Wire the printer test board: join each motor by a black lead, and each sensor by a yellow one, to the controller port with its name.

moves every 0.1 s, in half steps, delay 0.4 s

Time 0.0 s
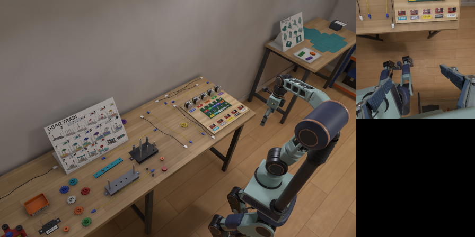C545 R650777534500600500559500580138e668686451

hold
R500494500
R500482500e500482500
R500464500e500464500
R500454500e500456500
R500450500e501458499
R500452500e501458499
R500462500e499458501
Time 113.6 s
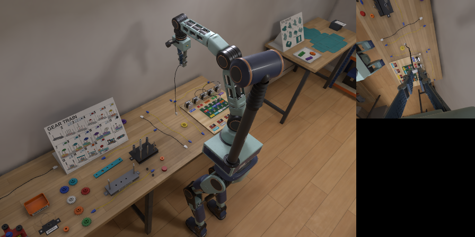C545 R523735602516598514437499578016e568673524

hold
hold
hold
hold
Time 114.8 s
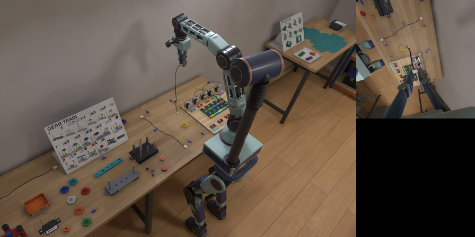C545 R523735602516598514437499578016e567673525

R467512475492508509500
R466518471491512514500
R469528468488516516500
R472538469486518518500
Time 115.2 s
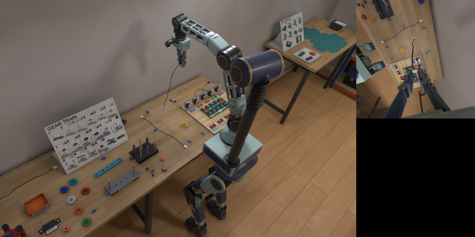C545 R520736600514598512438499579016e567673525

R475550469486522520500
R478560469487524522500
R489570472489528526500e526490485
R500578479489530526500e532488485
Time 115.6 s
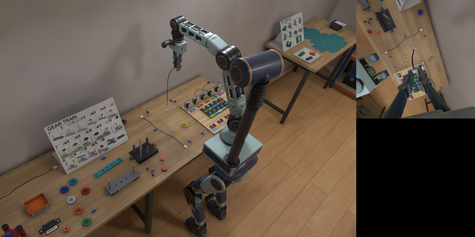C545 R514740595506600505445499584016e567673524

R517582493491532526500
R535586506493534525500
R552586516494536524500
R562584522497538521500
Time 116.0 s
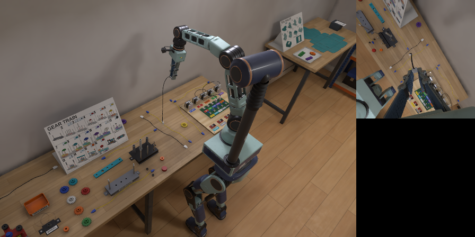C545 R509755588487599496464499593016e573671522

R569580529499538520500
R576578534500540521500
R583574542503542521500
R589568546505544520500
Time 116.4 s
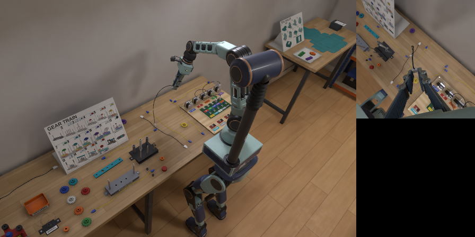C545 R518774589467594497490500599016e580669522

R593564551505546520500
R596562554506548519500
R593560554507544517500e480524568
R591558551509540516500e474534579
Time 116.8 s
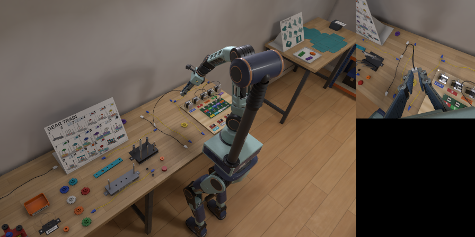C545 R533789596455589508516500599016e582670525

R584558549510538515500
R578556546511534512500
R571556541509528508500
R563554535507522505500
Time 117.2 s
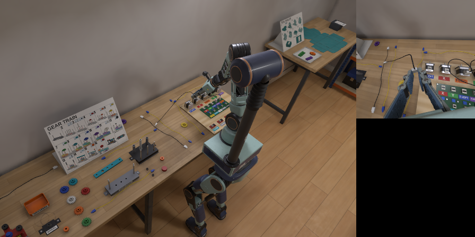C545 R553802606448581528548501588016e580673537

R554550530505518506500
R547546525504514504500
R537542521
R526534514503504500500
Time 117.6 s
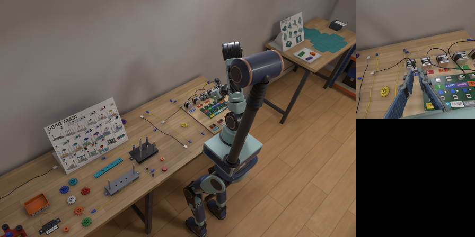C545 R571815614450574546568500573016e577684557

R521530511
R518526508
R514520506
R510514505
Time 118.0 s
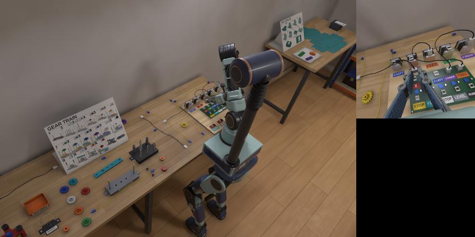C545 R581825620453571553575500566016e578696572

R507510505
R504506502
hold
R500500500
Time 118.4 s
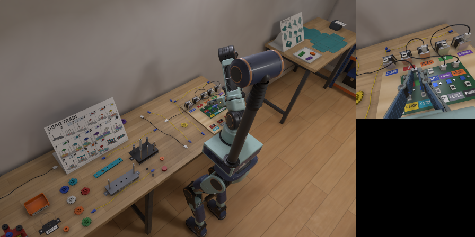C545 R585831622453570554575500566016e579702578

hold
hold
hold
R500510503496500498500
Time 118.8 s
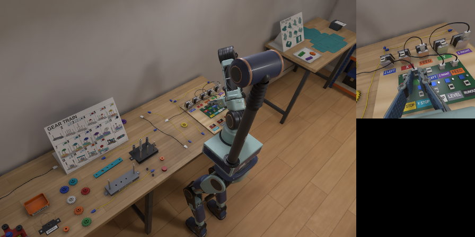C545 R586832622454570554575499566016e580704580

R498518504495498497500
R498518504496498498500
R500512503
R500508500
R500508500
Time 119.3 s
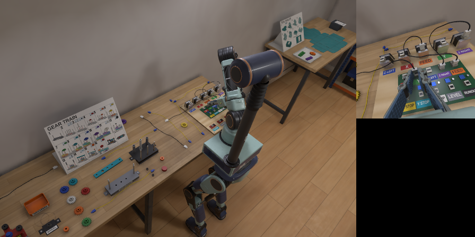C545 R586833623454572552575500566016e579704580

R500508500
R501510499
hold
R500510500
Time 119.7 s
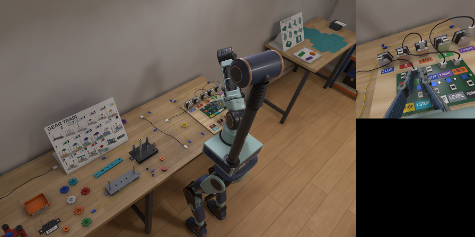C545 R586836623454572551575501566016e579707581

hold
hold
R500504500
R500502500499500499510
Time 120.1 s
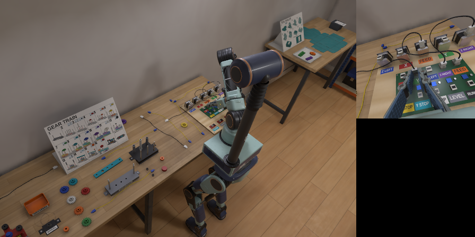C545 R586837623453571552575500566016e579708582

R500500500500500500506
hold
hold
hold
hold
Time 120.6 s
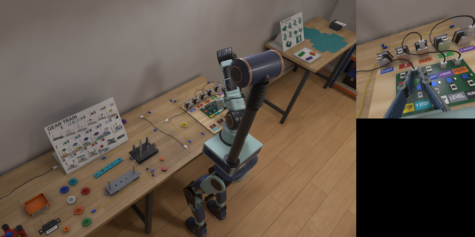C545 R586837623453572552575500566024e579708582

hold
hold
hold
R501498499
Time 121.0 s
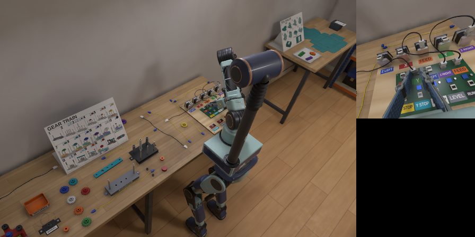C545 R586837623453572552575501566026e579708582

R503496497
hold
hold
R500500500500500500478
hold
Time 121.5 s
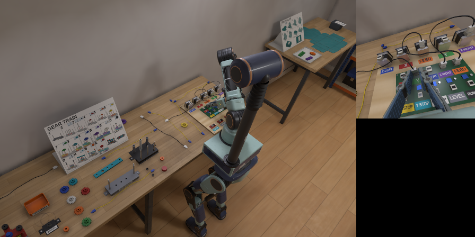C545 R586836623453572552575501566022e580707582

hold
hold
hold
hold
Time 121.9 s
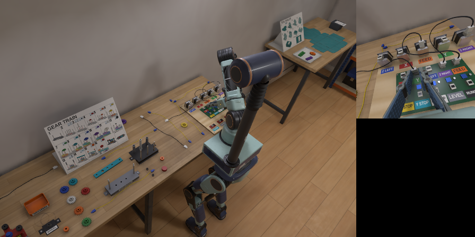C545 R587836623453572552575501566018e580707582

hold
hold
R500514500
R500526500499500499500
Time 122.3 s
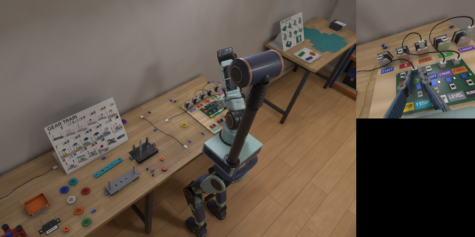C545 R587836623453572552575500566016e580707582

R500532500
R501530499
hold
R503522500
R501514501
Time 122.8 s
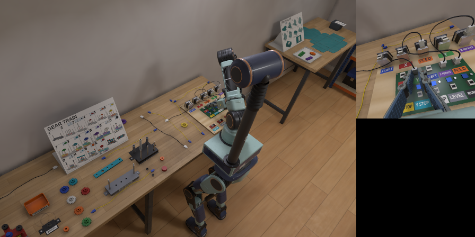C545 R586838623453571553575500567016e580709583

R501504501
R501498501
R501494501
R501494501
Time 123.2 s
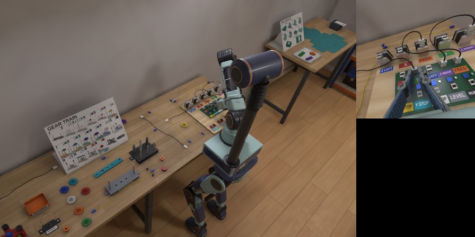C545 R586838623452570553574500567016e580711584

hold
hold
R500496500500500500510
R500500500
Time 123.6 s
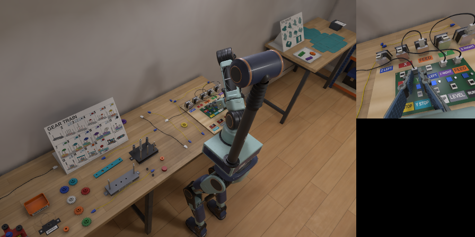C545 R586838623454573551575500567016e579708583

hold
hold
R505498493
R511494488
R518486481
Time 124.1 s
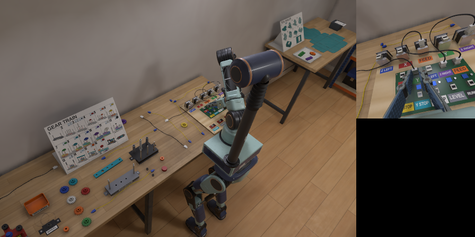C545 R586837623454573551575500567025e579708582

R524478476499500499506
R529462482493500495500
R529446493488500489500
R525430507480498483500
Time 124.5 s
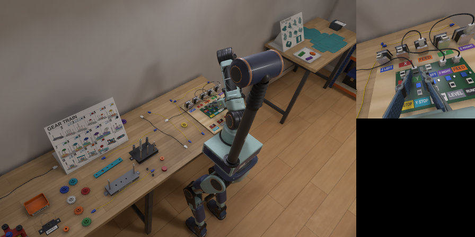C545 R588837622454573551575500567026e580708582

R522420515476498479500
R519434515481500482500
R513456512488500487500
R507480507
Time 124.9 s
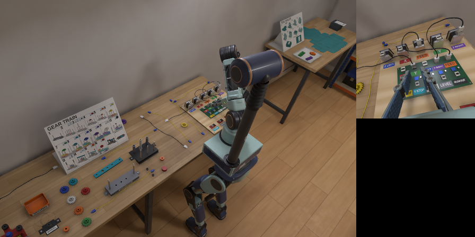C545 R593829618457577548575501566032e581698575

hold
hold
hold
R495500497497506497500
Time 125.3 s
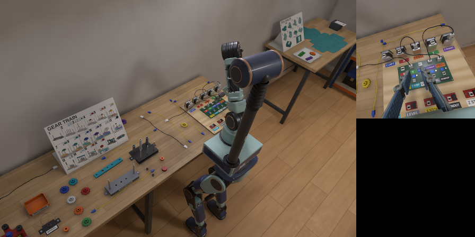C545 R597815621467587536575501566032e578685560

R489502494493512495500
R478502487489524491500
R473504481484536488500
R463504474477544486500
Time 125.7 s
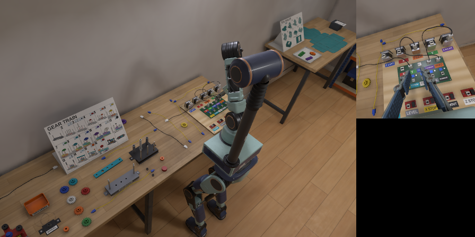C545 R597814621469588535576501565032e578684559

R459506472472548487500e417510458
R455508473468554488500e386538468
R449508470464558489500e375560474
R441506467462558494500e391568482
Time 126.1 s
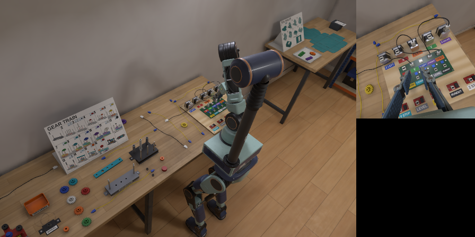C545 R593815618481593532587501549032e572682553

R436506464459558496500
R424506463456556502500
R414506464454556506500
R406506466455554513500e482546540
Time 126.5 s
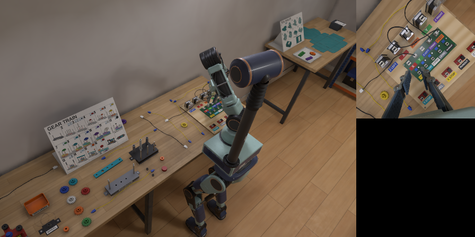C545 R580816611498599510600501506032e545693544

R397506469455552519500
R390508475456552523500
R385506482457552527500
R386508486463548530500e514530549
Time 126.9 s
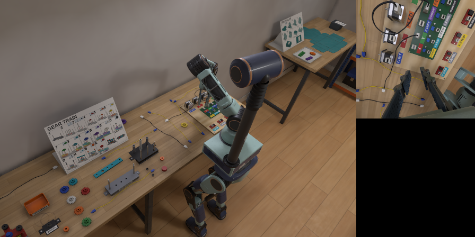C545 R562817604493598479594500465032e536704549

R390512491467544532500e512532543
R407522495474538528500
R431530497485528522500
R455538497492518515500
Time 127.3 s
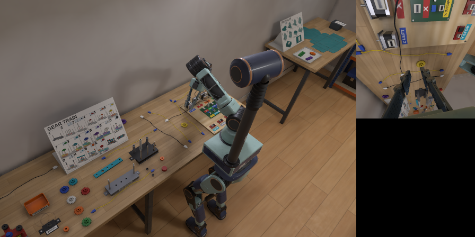C545 R541819600469586460578499437032e537710557

R473540497
R487532498
R495520497
R499512499
